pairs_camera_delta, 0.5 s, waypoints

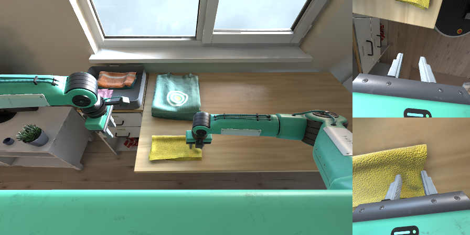R 99 144 748, 0 58 82, 100 0 1, 42. L -247 47 564, 0 57 82, 1 82 -57, 36. Base. Head 0 54. Camera 1460, 0 -58 -81

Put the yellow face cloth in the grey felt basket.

R: position x=-3 y=+1 z=+2 rotation rx=-0.1 ry=+0.0 rz=+0.0 grip=-15 | L: position x=+0 y=+0 z=+0 | base forward=+0 left=+0 turn_left=+0.0
